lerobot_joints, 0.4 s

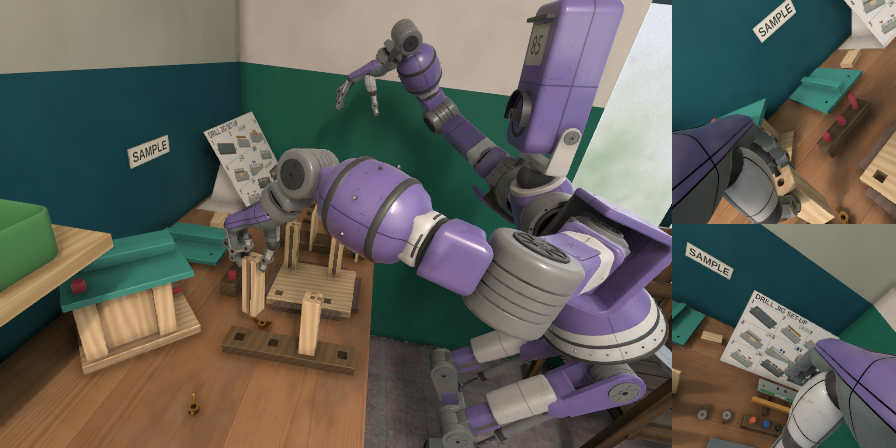R joints 152 54 -69 90 -103 109 -135, 527 -303 366, 0 0 -100, 97 -26 0, 96, tips 15 -12 123, 21 106 124, 4 106 125, -13 107 122. L joints 141 52 -97 83 91 -62 15, 645 250 163, 0 0 -100, -95 32 0, 23, tips 15 -28 124, 24 -67 125, 5 -67 125, -10 -43 56. Torso joints 309. Base. Camera 472 753 516, 6 -89 -45, -99 -12 11
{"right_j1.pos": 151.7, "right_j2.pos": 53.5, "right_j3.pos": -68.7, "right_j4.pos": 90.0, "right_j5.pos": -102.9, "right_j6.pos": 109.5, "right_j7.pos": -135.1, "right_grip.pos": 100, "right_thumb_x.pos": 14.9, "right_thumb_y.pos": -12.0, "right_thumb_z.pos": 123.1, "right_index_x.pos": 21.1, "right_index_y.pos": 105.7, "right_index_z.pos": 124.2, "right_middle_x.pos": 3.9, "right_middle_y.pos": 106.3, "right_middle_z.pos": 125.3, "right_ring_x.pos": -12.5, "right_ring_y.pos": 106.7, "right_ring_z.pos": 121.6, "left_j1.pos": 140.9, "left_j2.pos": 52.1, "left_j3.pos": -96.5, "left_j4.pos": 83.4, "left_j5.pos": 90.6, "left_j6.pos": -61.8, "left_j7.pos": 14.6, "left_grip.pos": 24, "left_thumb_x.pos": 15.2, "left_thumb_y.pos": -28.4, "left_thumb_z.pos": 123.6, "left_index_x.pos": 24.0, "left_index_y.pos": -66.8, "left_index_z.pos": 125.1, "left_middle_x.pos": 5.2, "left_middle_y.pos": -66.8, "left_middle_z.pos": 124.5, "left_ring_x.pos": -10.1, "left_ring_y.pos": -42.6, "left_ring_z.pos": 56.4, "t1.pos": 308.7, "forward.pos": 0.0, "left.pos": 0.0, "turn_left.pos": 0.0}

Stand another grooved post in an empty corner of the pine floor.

{"right_j1.pos": 151.7, "right_j2.pos": 53.5, "right_j3.pos": -68.7, "right_j4.pos": 90.1, "right_j5.pos": -102.9, "right_j6.pos": 109.5, "right_j7.pos": -135.1, "right_grip.pos": 100, "right_thumb_x.pos": 14.9, "right_thumb_y.pos": -12.0, "right_thumb_z.pos": 123.1, "right_index_x.pos": 21.1, "right_index_y.pos": 105.6, "right_index_z.pos": 124.3, "right_middle_x.pos": 3.9, "right_middle_y.pos": 106.3, "right_middle_z.pos": 125.3, "right_ring_x.pos": -12.6, "right_ring_y.pos": 106.7, "right_ring_z.pos": 121.6, "left_j1.pos": 137.5, "left_j2.pos": 53.2, "left_j3.pos": -91.7, "left_j4.pos": 85.6, "left_j5.pos": 100.0, "left_j6.pos": -62.5, "left_j7.pos": -4.0, "left_grip.pos": 9, "left_thumb_x.pos": 19.4, "left_thumb_y.pos": -65.4, "left_thumb_z.pos": 106.5, "left_index_x.pos": 21.3, "left_index_y.pos": -46.2, "left_index_z.pos": 117.9, "left_middle_x.pos": 5.0, "left_middle_y.pos": -48.1, "left_middle_z.pos": 116.4, "left_ring_x.pos": -10.1, "left_ring_y.pos": -42.6, "left_ring_z.pos": 56.3, "t1.pos": 308.7, "forward.pos": 0.0, "left.pos": 0.1, "turn_left.pos": 0.0}
